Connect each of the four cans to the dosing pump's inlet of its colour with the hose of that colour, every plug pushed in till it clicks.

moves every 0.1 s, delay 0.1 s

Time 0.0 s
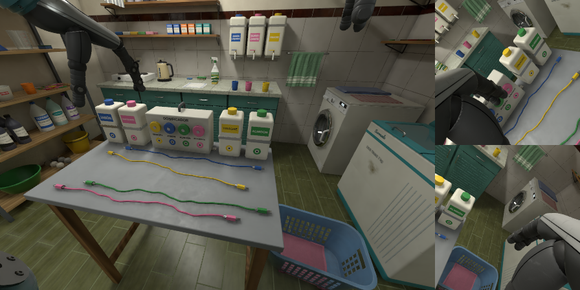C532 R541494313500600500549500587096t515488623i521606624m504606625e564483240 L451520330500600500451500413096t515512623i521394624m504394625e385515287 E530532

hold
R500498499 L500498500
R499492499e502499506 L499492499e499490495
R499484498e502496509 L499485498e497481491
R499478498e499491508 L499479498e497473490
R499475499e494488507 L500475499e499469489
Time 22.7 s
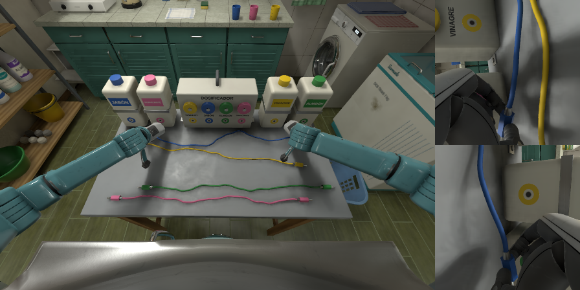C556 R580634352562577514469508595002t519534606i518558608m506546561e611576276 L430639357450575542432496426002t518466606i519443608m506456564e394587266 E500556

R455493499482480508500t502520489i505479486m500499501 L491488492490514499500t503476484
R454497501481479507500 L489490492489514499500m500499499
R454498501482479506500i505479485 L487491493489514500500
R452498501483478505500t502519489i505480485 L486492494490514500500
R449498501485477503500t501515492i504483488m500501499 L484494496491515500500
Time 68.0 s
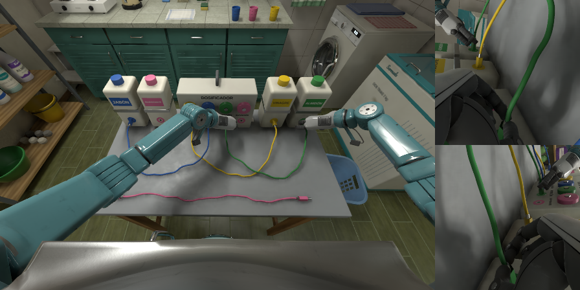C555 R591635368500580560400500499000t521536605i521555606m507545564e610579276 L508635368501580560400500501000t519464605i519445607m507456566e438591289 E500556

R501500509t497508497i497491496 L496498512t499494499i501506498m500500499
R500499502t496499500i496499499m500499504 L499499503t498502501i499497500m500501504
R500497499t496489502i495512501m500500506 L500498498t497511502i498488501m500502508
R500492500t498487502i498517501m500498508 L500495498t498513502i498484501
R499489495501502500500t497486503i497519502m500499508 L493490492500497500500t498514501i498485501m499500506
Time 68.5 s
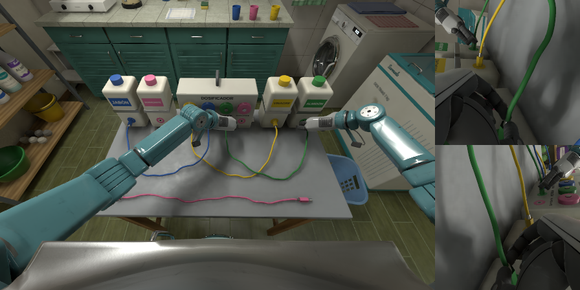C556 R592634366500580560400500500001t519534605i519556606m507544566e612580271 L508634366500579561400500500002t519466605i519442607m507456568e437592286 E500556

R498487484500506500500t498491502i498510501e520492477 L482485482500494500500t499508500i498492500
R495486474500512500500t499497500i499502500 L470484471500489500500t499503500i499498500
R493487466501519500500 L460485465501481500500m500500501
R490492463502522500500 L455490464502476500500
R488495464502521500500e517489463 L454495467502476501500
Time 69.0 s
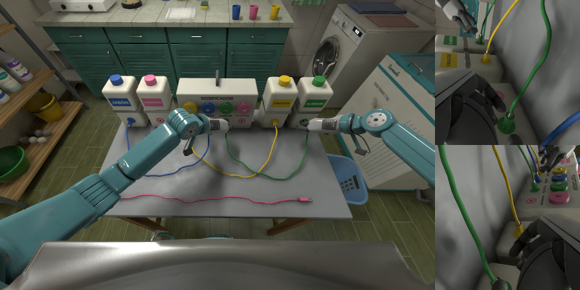C556 R591628356512579560402501518021t517521607i517573608m507543574e623574258 L497627355490579560401501484021t516478607i517428608m506456574e426598275 E500556

R486497466502520501500e503508464 L455499469502477501500e487518454
R488498466502522500500e492524461 L454501468502477501500e490516452
R489499464502524499500 L452501466502476502500
R491500463502525499500 L450502465502475502500
R491501462502525498500 L449502464501474502500
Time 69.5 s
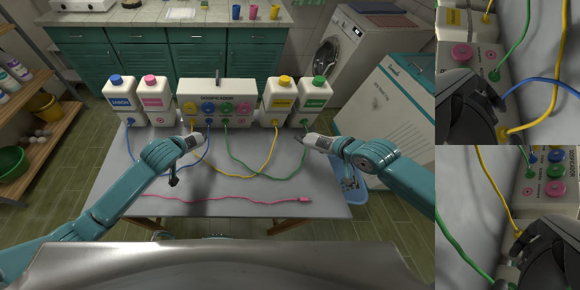C556 R586626339532577555413500550021t517522607i517572608m507543574e624579237 L474626339468577555415501448021t516478607i517428608m506457574e419607251 E500556

R491502461502526498500 L448502464501473503500
R490502461502526498500 L448502464501473503500
R489504461501525497500 L448503463501474503500
R489508462500525497500 L448505463501474503500
R489511463500525498500 L449509464501474503500
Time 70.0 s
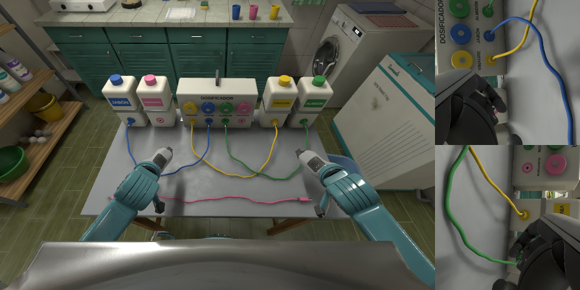C556 R582626318555574538445499583021t517522607i517572608m507543574e601598216 L446626319444575536447501415021t516478607i517428608m506457574e415608226 E500556

R489514464500525498500 L450514464500474503500
R489516466500524497500e448506477 L453518465500474503500
R490517469500522497500e466502486 L457521468500476503500e502492474
R493514478500517498500e483501494 L468518476499482502500
R496509486500511498500e492501499 L479512485499488501500
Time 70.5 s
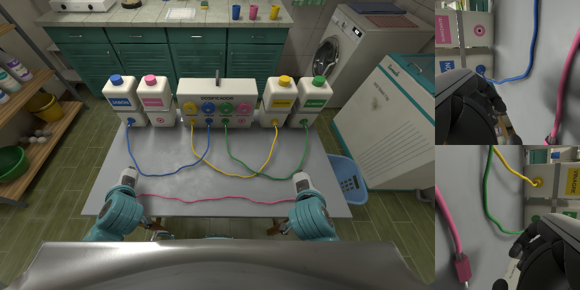C556 R577634296569572507490500600021t517522607i517572608m507543574e575604203 L418633297430572504495501400021t516478607i517428608m506457574e415603208 E500556

R498504494500505499500 L490506493
R500502498 L497503497500498501500
hold
hold
R500506501t500503500i500497500e507501504 L499506499t501497500i501503500
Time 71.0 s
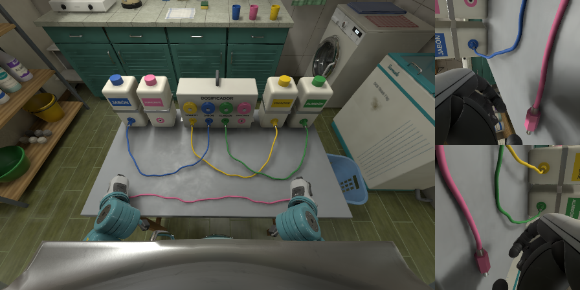C556 R576636292571571500500500600021t517522607i517572608m507543574e573604202 L412637292429571496506501400021t516478607i517428608m506457574e416602205 E500556

R500513501t501505500i501495500e509501505 L498512499t501495500i501505500
R501517501 L498517499i501505500
R501517501i500495500 L499518499i500505500
R500513500t500502500i500495500 L500514499t500498500i500505500
R500509500i501495500 L500509500i500505500
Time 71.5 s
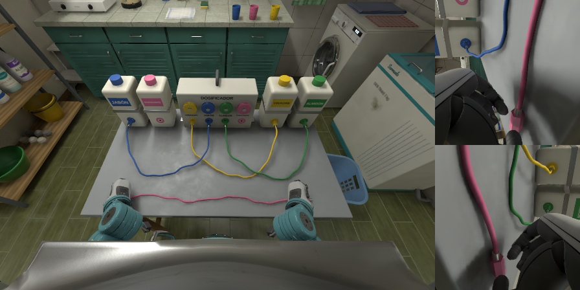C556 R576643292571571500500500600014t518526607i517567608m507543574e575604203 L412643292429570496506501400014t517474607i518433608m506457574e416602204 E500556

Rt500502500i501495500 Lt500498500i500505500
Rt500503500i500495500 Lt501497500i501505500
Rt500504500i500495500 Lt501496500i501505500
Rt501504500i501495500 Lt501496500i501506500
Rt500504500i500497500 Lt501496500i501506500
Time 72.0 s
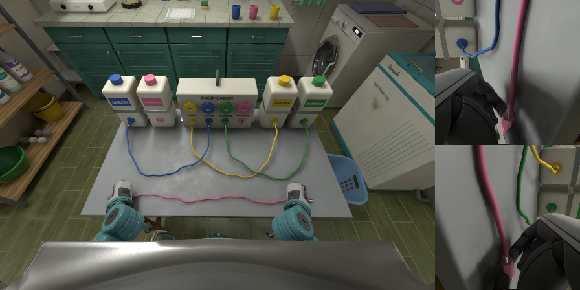C556 R576645292571571500500500600007t517530607i518560608m507543574e575604203 L412645292429570497506501400007t517470607i518439608m506457574e416602204 E500556

Rt501505497i501495497m500501499 Lt500498498i500504498
Rt501511494i502489493m500500497 Lt501491495i502509494m500500497
Rt502516490i503484489 Lt502485491i503514489
Rt502515492m500500497 Lt502484492i503515490m500500497
Ri503484492m500500497 Lt502483491i503517490m500500497
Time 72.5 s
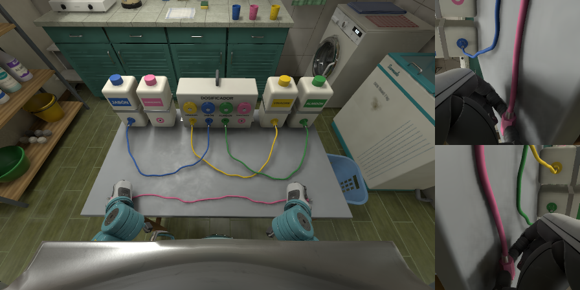C556 R576645292571571500500500600003t517533606i519558607m507543572e575604203 L412645292429570497506501400004t517468606i519442607m506457572e416602204 E500556

Rt502514493i502484491m500500497 Lt501486493i502515492m500500497
R499497502t503521488i503479486m500500497 L501496502t503479488i504521486m500500497
R498487507t503523486i505477484m500500497 L501487507t503477486i505523484m500500497
R495477517500497500500t502520488i505480486m500500497 L500477516500504500500m500500497
R492472528500490501500t501516491i504483489m500500497 L500474526499512499500t501480489i504520487m500500497
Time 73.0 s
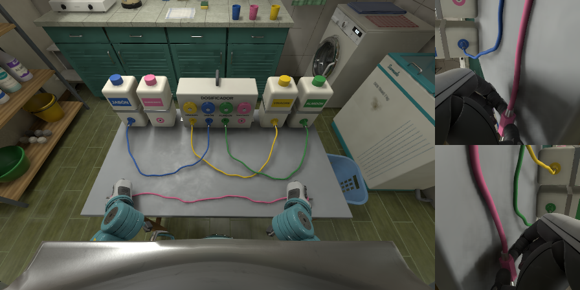C556 R576642293571571500500500600002t519534606i518557608m507543568e575605204 L412642293429571497506501400002t519466606i519443608m506457568e416602205 E500556

R490475537500482502500t500512494i503487492m500500497 L500476534500520498500t500484491i503516490m500500497
R489481542500476503500t500511494m500500497 L500482537500526497500t500488493i503514492m500500497
R488487542499473503500t500514492i503485490m500501498e536499534 L501487538499528496500t500485492i503516490
R485490542499471503500t500516490i504483488 L503491538499529496500t501482490i504518488m500499498
R481492540499471503500t501519489i505481486m500502499 L506493538499529497500t501480488i504520486
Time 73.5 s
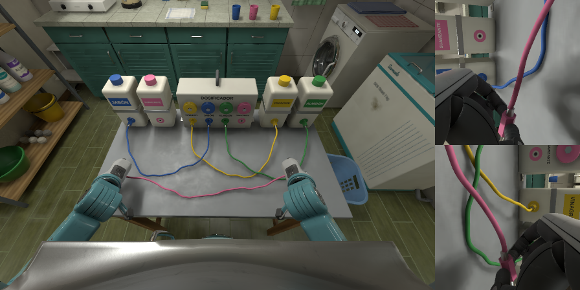C556 R570631313564573522467500594002t519534606i518557608m507544563e584607219 L412632311435573521470500405002t519466606i518443608m506456564e400598216 E500556

R476493538498471504500t501521487i504479484 L510493537498529497500t502478486i505522484
R471494534498471503500t502523485i506477482 L514493536498529497500t502476484i506524481m500499500
R467494531498471503500 L518493534497530497500
R464494527497471503500 L522494531497530497500
R463495525497471503500 L524494529497529497500
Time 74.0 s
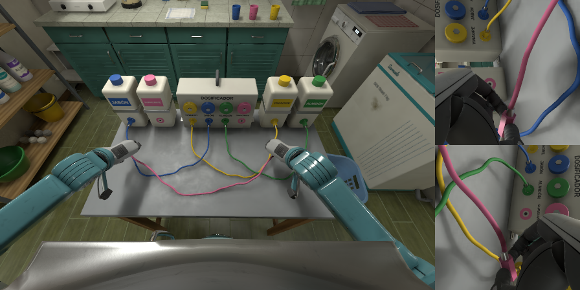C556 R557628331545576546428500569003t519534606i518557608m507546562e598603240 L418628330454577545429500429002t519466606i518443608m506455562e381583234 E500556

R462497525496471503500 L525497529497529497500
R463499527496471502500 L524500530496529498500
R466503530496471501500 L521504533496529499500
R470509533496471501500 L518508535497529499500
R476513534497474501500e482485543 L515512533497527499500
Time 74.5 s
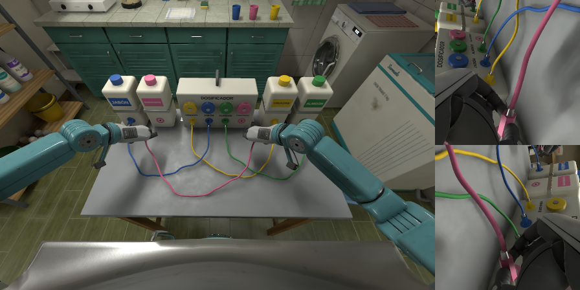C556 R537626346515581557403501523002t519534606i518557608m507546562e601594265 L431627346484581557403499474002t519466606i518443608m506455563e379573258 E500556

R484516533497479501500e476490536 L512514530498523499500
R490516527498486501500e476493527 L508514524498516499500
R494513519499493501500 L504511518499508500500
R497508511t500521486 L502507511t501479487i505522484
Rt499517490i504480486m500500499 L501504504t500483490i504519487m500499498
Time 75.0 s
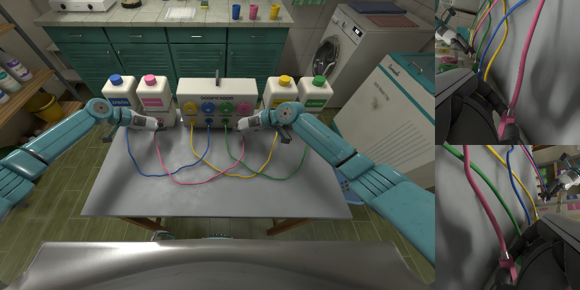C556 R526634362492584554401500486002t519534606i518558608m507546562e590588282 L438634362508584554401501514002t519466606i518443608m506455563e393578276 E500556

Rt499514492i504484489m500500498 Lt499487493i503516490
Rt498509495i503487492 Lt499490495i503513492
Rm499500500 Lm500501501
Rm500500501
hold
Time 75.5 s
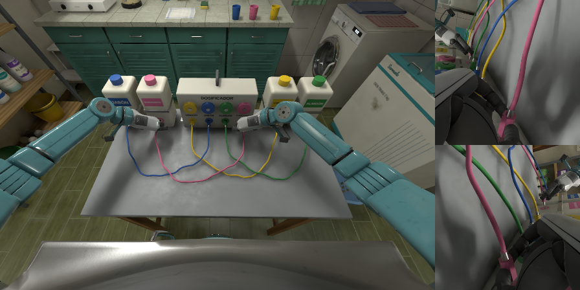C556 R526635364492583554401500486003t518534606i518558608m507546560e589588283 L438635364508583555401500514003t518466607i518443608m506454561e395578277 E500556

R499501501
R499501503 L500500502
R498501505 L500501504
R499501505 L500500504
R499501504 L500500504
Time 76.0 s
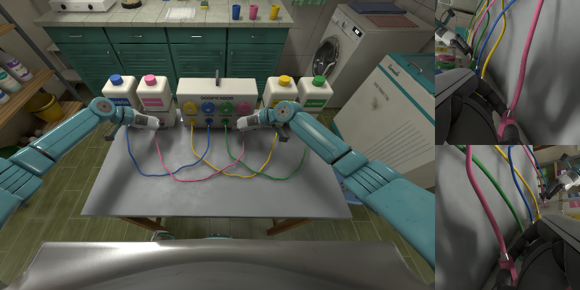C556 R525635365492584554401500486003t518534606i518558608m507546562e588588284 L438635364508583554401500514003t518467607i518443608m506455562e395578278 E500556

R500500504 L500500504
R500499504 L500500504
R501499505 L500500504
R501499505500499500500 L500499505500501499500
R500500505 L500499505
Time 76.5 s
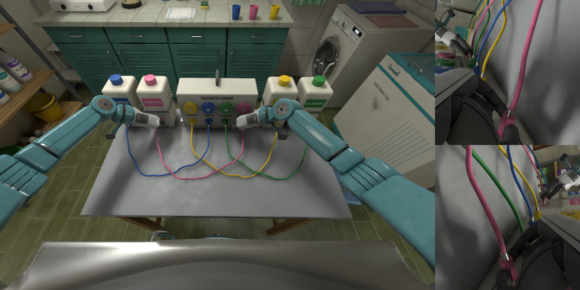C556 R525635367492584554401500486003t518534606i518558608m507546562e586587285 L438635367508583554401500514003t518467607i518443608m506455562e397578279 E500556

R500500506500499500500i503487491m500500501 L500500506500501500500t500488494i503514491
R501500507t499513493i503484489 L500500507t501485492i504517489
R501499508t500516491i504482487 L500499508t501482490i504519487
R501499509501500500500t500518490i504480486 L499499509t501480488i505521485
R500500509t500520488i504478484 L499499510501500500500t500478487i505522483
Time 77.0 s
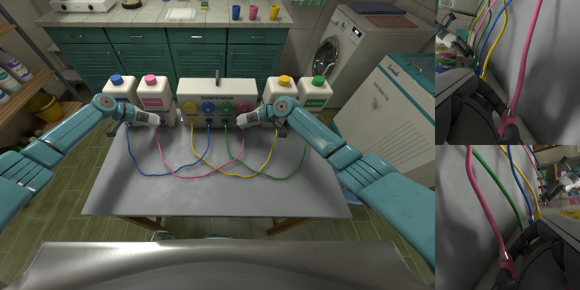C556 R526635369491584554401500484003t518534606i519557608m507546562e584587287 L438635368509584554401501516003t519466606i518443608m506455562e399578282 E500556

Rt501522486i505477481 Lt501476485i506524481
L499499506
R501499506500500500500
hold
hold
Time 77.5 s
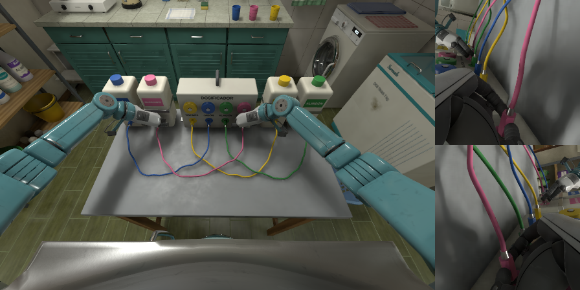C556 R525635370491583554401500484002t519534605i519558607m507546562e584586288 L439635370510583554401501516002t519466606i518443608m506455562e400578283 E500556

R501499504t500514493i503484490 L499499503t500485492i504516490
R500499501t500502499i501497499 L500500501t500497499i501504499
R500499499501502500500t500499500i500501500 L500500499501498500500t500501500i500499500
R500500497501503500500t500498500 L500500497501497500500t500502500i500499500
R500501492502506500500t500497500i500501499 L500501493502494500500t500502500i500499499
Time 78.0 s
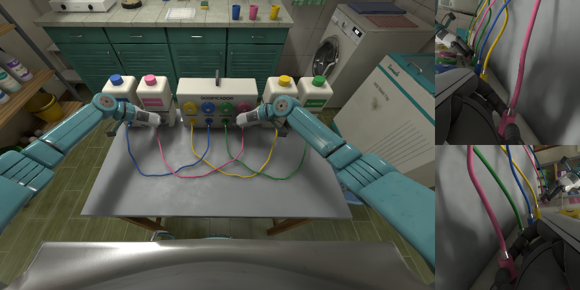C556 R525635369491583555401500484003t520534606i519559608m507546562e585587287 L439635369509583555401501515003t519466606i518442609m506455562e399578281 E500556

R499501488503509500500t500497500i500501499 L500501488503491500500t500503500i500498499
R499500486503509500500i500502499 L500500486503491500500t500503500i500498499
R499499488503508501500t500498499 L501499488503492500500t500503499
R500500493502505501500t499500499i499502500m500499503 L501500493t500500499i500497500m500501503
Rt499501500m500498507 L501500498501498499500t499498500i499498500m500501506
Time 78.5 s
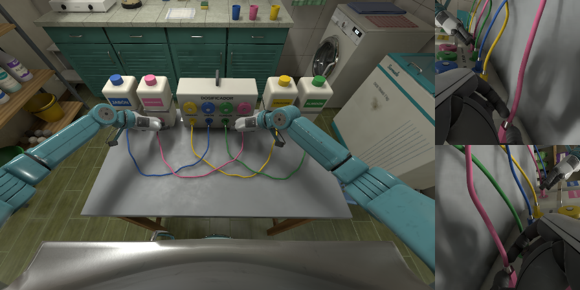C556 R525635364499580559400500498009t519530606i519562607m507546562e589591280 L438635364501580560400500501009t519471606i518439608m506455562e392579273 E500556

Rm500498507 Lm500500507
Rt499501501m500499507 L500500500500500500500m500500506
Rm499500505 Lm500500506
Rt499503500i500498500m499500504 L500500500t499498500i500503500m500501505
Rt500505500i501496501 Lt500496500i501505500
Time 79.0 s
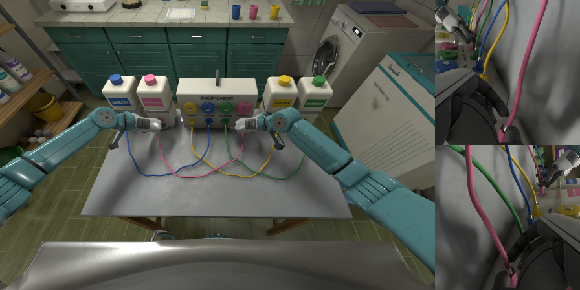C556 R526635364500580560400500500007t518531606i518563607m507543572e590591279 L439635363500580560400500499008t518469606i518436608m506456570e391579271 E500556

L500500501t500496500i501505500m500500502
Ri500495500 Li501505500
Rt500502500 Lt500498500
Lt500498500
Ri500499500 Lt500498500
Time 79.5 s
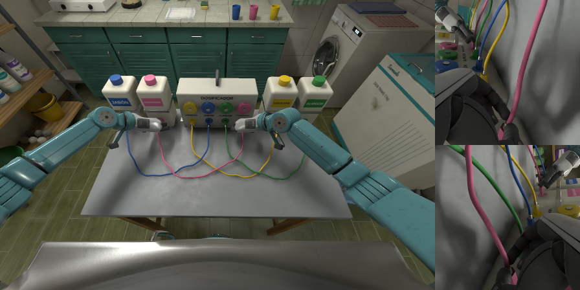C556 R526635364500580560400500500000t518535606i518558608m506543574e590591279 L439635363500580560400500499001t518465606i519443608m506457574e391579272 E500556

Rt500504497i501493497m500500499 Lt500499498i500504498
Rt501510494i502488493m500500497 Lt500494496i501509495m500500497
Rt501513492i503485491 Lt501491495i502511494
R500500501t501511494i502488493m500500497 Lt500494497i501508496m500500497
Rt501507496i502491496m500500497 L500500501t500495498i501507497m500500497
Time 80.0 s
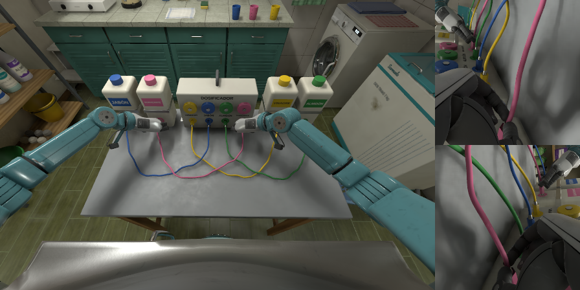C556 R526635364500580560400500500000t518537606i519555607m506543571e590591279 L439635363500580560400500499000t518464605i519445607m506456572e391579272 E500556

R499499503t500503498i500496498m500500497 L500500503t500496498i501506497m500500497
R499499506t499502499i498497499m501500497 L500500507t500497499i501505498m500500497
R500499510t500502499i499498499m501500497 L499500511i501504498m500500497
R502499514m500501498 L499499514t500497499m500500497
R503499516t499502500 L499498516t499498500i500503499m500500497
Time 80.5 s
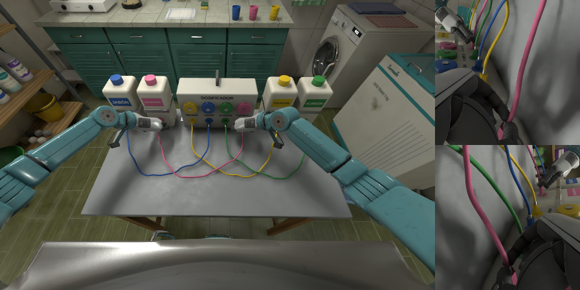C556 R525635365500580560400500500000t519536605i519555607m507543567e589591281 L439635365500580560400500500000t519464605i519445608m506456568e393580274 E500556

R505498518i500497499 L498497518m500499498
R505498519t499505499i501495498 L498496520t499497500i500504499
R504499516t499507498i501493498m500501499 L497496520t499495499i501505499m500499499
R504498516i501492498m500501498 Lt499494498i501506498m500500499
Rt499508497i501492497 L497496519t499493498i501507498
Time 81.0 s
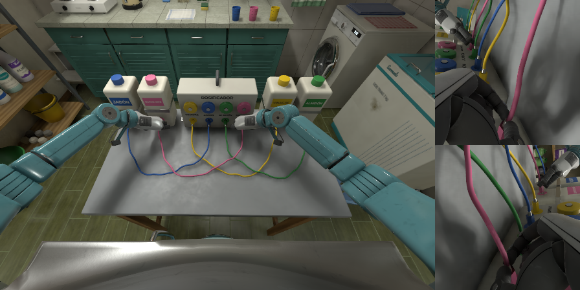C555 R525635368499581559400500499000t520536605i520555606m506544565e587590284 L439636367501581559400500501000t520465605i519446606m506455565e395580277 E500556

Rm500500498 Lm500500499
Ri500492497 Lt499493498i501508497
Lm500499499
R504499516
R505499518
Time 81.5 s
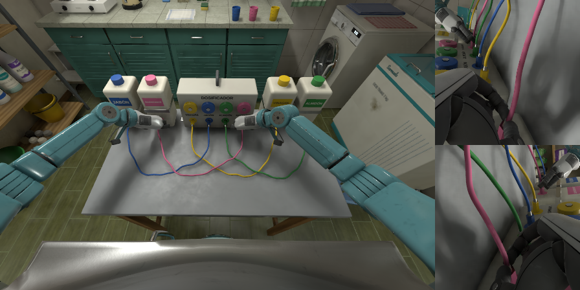C555 R525635368499581559400500499000t520536605i519555606m506545563e587590283 L439635368501580560400500501000t520464604i520446606m506455563e395580277 E500556

R506498519
R506498521
R506498522t499509497i501491497
R506498523t499510497
Rt499511496i502490496
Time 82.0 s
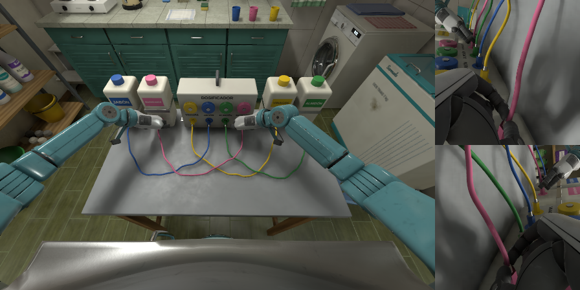C555 R525635368499581559400500498000t520536604i519555605m506545563e587590284 L439635368501580560400500501000t520464604i520446606m506455563e395580278 E500556

Rt499512496i502489497
Ri502489496
Rt499513495i502488496
Li500507498
R504498513t499509497i501493498m500500502 L499498509t499497500i500503499m500501501
R501498502t497498501i499505501m500499506 L500498501t498505502i498493501m500502506
R500497499t497491501i498515502m500497508 L500496499t498510501i498485501m500501507
R499494498t497488502i497517501m500499508 L500494498t498513502i498483501m500502508
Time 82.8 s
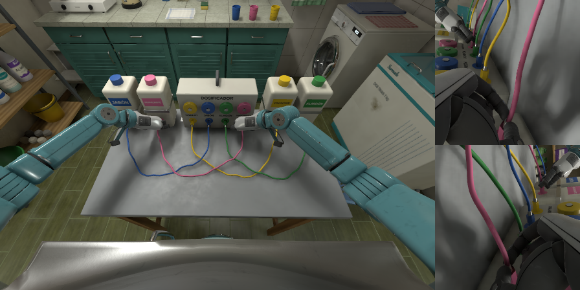C556 R525635366500580560400500499000t519535605i519556606m506544566e588591281 L439635366500580560400500500002t519466605i519443607m506456566e394580274 E500556

R501485491t497486502i497516502m500500506 L499488493t497512501i498487500m500500503
R505477481i498506500 L499482486t499506501i499495500m500500505
R515472473t500496500i500501500 L498477478
R526471469t500500499 L497475473t500499500m500500503
R536475469t500501500 L495475470
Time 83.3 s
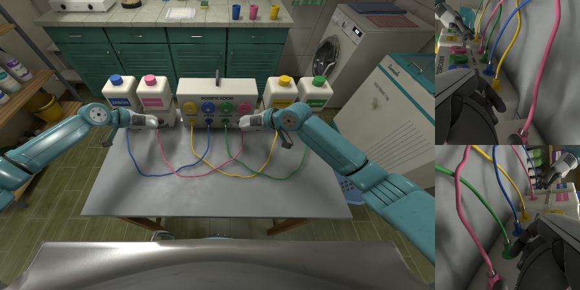C556 R528626359500580560400500500022t517521607i517573607m506543574e596590276 L438627360500580560400500499021t517479607i517428608m506457574e387576269 E500556

R541480471i500499500 L494476470
R541484474 L494480471
R537486478 L494483474
R527490484 L495488481
R517494490 L497493488
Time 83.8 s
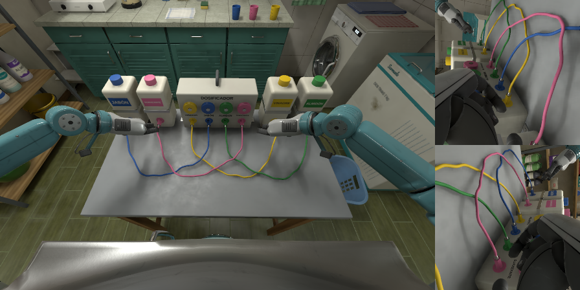C556 R548615345500580560400500500021t517522607i517571607m506543574e616581263 L435616345500580561400500499020t517478607i517428608m506457575e376567258 E500556

R508497495 L498496495
R503499499
L500500500
hold
hold
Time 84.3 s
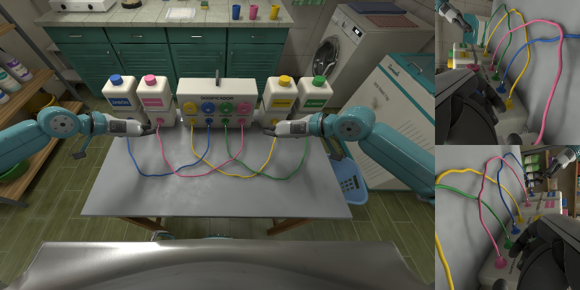C556 R553613342500580560400500500021t517522607i517571607m506543574e620577259 L434613342500580560400500499020t517478607i517428608m506457575e374564255 E500556

hold
hold
hold
hold
hold
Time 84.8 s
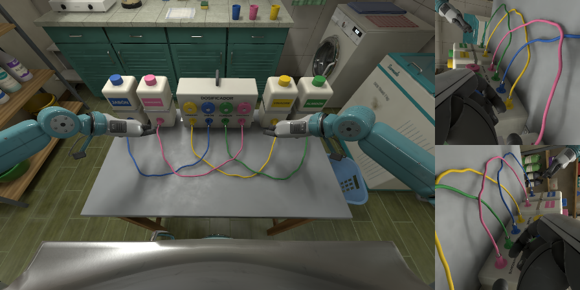C556 R552613342500580560400500500021t517522607i517571607m506543574e620577259 L434614342500580560400500499020t517478607i517428608m506457575e374564255 E500556

done
